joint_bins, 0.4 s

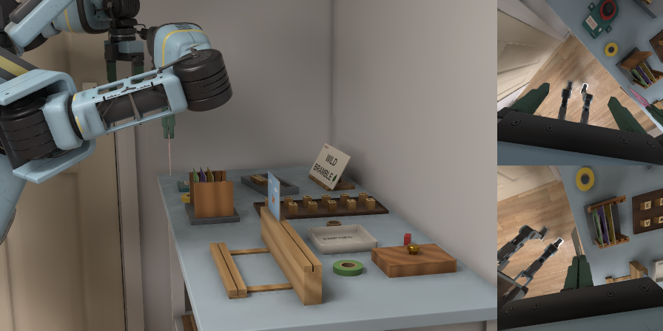R joints -40 137 93 114 109 -98 17, 442 -177 1011, 0 1 -100, 82 -57 0, 1. L joints 151 19 -92 88 -62 99 -109, 481 53 1091, 0 0 -100, 0 -100 0, 110. Torso joints 347. Base. Camera -550 -1553 1317, 65 72 -22, 74 -67 -2

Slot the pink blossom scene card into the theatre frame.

127 128 128 126 127 128 126 0 127 126 127 125 127 128 126 255 128 153 112 131
